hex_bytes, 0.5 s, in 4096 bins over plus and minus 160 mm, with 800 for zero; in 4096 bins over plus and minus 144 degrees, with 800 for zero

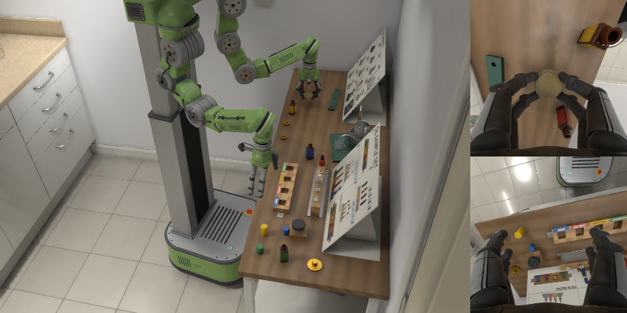R 31 1178 1224, 0 100 0, 40 0 92, 126, tips 18 -74 147, 18 74 147, -18 74 147, -18 -74 147. L 268 1290 1897, 0 100 0, -99 0 15, 30, tips 19 22 147, 18 -24 147, -18 -22 146, -18 21 146. Base. Camera 1350, -4 66 75, 100 6 0

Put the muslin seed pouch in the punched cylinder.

7FC800802800800800000800800800800800800800800800800800800CC146047E7FF8028ABE267F67DE7E98008347E980082D7F18007CF7EA800800800
